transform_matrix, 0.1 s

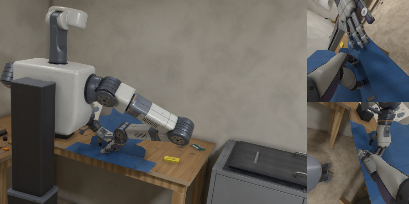R 309 -165 885, -8 -8 -99, 73 67 -11, 30, tips 56 104 74, 27 144 96, 6 153 102, -22 152 84, -40 123 85. L 475 -67 870, 31 -7 -95, 12 99 -3, 50, tips 15 -14 125, 24 -79 126, 6 -79 125, -10 -40 66, -22 -39 60. Base. Camera -1101 -705 1630, 94 24 -26, 27 -96 10
right matrix: -0.677 0.732 -0.079 0.309 0.736 0.672 -0.078 -0.165 -0.004 -0.111 -0.994 0.885; gripper: 0.030; thumb: 0.056 0.104 0.074; index: 0.027 0.144 0.096; middle: 0.006 0.153 0.102; ring: -0.022 0.152 0.084; little: -0.040 0.123 0.085
left matrix: -0.942 0.120 0.312 0.475 0.104 0.992 -0.067 -0.067 -0.318 -0.030 -0.948 0.870; gripper: 0.050; thumb: 0.015 -0.014 0.125; index: 0.024 -0.079 0.126; middle: 0.006 -0.079 0.125; ring: -0.010 -0.040 0.066; little: -0.022 -0.039 0.060
base: 0.000 0.000 0.000

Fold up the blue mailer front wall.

right matrix: -0.670 0.737 -0.088 0.310 0.742 0.666 -0.075 -0.166 0.003 -0.116 -0.993 0.882; middle: 0.004 0.154 0.102; ring: -0.018 0.146 0.095
left matrix: -0.943 0.122 0.309 0.474 0.116 0.993 -0.037 -0.067 -0.311 0.001 -0.950 0.857; gripper: 0.057; thumb: 0.015 -0.014 0.124; index: 0.030 -0.093 0.126; middle: 0.006 -0.080 0.125; little: -0.021 -0.039 0.060
